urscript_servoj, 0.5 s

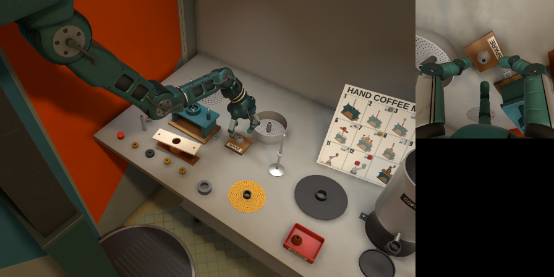R joints 6 26 57 -35 -59 -119, 553 -105 835, -1 0 -100, -57 82 0, 52, tips 0 -34 152, 30 17 153, -29 17 152. Torso joints 790. Base. Camera -157 -611 1774, 48 45 -75, 67 -74 -2
servoj([0.1070, 0.4534, 0.9941, -0.6045, -1.0372, -2.0825])
rq_move(166)
set_thumb([0.000, -0.034, 0.152])
set_index([0.030, 0.017, 0.153])
set_middle([-0.029, 0.017, 0.152])
set_torso([0.790])
set_base([0.000, 0.000, 0.0000])

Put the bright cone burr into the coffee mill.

servoj([0.1022, 0.4948, 0.8192, -0.6590, -0.9293, -1.9813])
set_index([0.029, 0.017, 0.152])
set_base([0.000, 0.000, 0.0002])
